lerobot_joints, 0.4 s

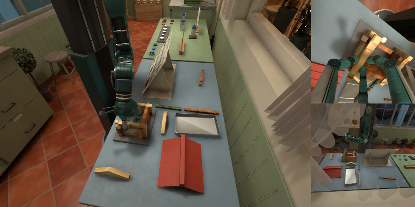R joints 56 -8 119 -10 -81 -162, 228 -241 112, -3 13 -99, -25 96 14, 21, tips 0 -22 153, 16 9 151, -14 8 152. Torso joints 736. Base. Camera 524 -578 666, -31 63 -71, 91 41 -3
{"j1.pos": 55.8, "j2.pos": -7.6, "j3.pos": 119.0, "j4.pos": -10.3, "j5.pos": -80.9, "j6.pos": -161.5, "grip.pos": 14, "thumb_x.pos": 0.0, "thumb_y.pos": -21.9, "thumb_z.pos": 153.0, "index_x.pos": 15.7, "index_y.pos": 9.0, "index_z.pos": 151.1, "middle_x.pos": -14.4, "middle_y.pos": 8.3, "middle_z.pos": 151.6, "t1.pos": 735.7, "forward.pos": 0.0, "left.pos": 0.0, "turn_left.pos": 0.0}

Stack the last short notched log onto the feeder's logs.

{"j1.pos": 55.9, "j2.pos": -7.8, "j3.pos": 118.8, "j4.pos": -10.7, "j5.pos": -80.0, "j6.pos": -161.7, "grip.pos": 4, "thumb_x.pos": 0.0, "thumb_y.pos": -15.4, "thumb_z.pos": 150.8, "index_x.pos": 15.5, "index_y.pos": 6.0, "index_z.pos": 150.7, "middle_x.pos": -13.6, "middle_y.pos": 5.6, "middle_z.pos": 150.8, "t1.pos": 735.7, "forward.pos": 0.0, "left.pos": 0.0, "turn_left.pos": 0.0}
